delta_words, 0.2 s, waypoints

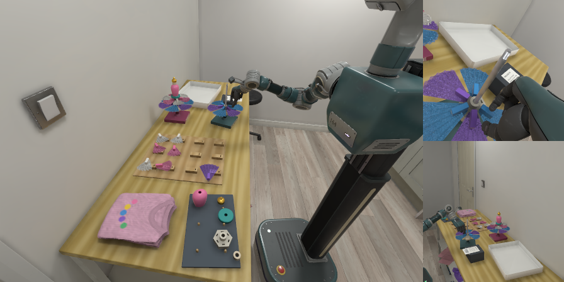R 136 501 1046, -21 98 1, -21 -6 98, 9, tips 16 29 125, 16 63 125, 7 43 67, -10 41 60, -22 41 54. Base. Camera 634, 1 60 80, 100 -2 0

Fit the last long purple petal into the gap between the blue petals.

R right 24 down 5 near 43 tipnear 1 ccw 13 close 1t499501500i500500500m500500501r500499505l501498503 B500500500
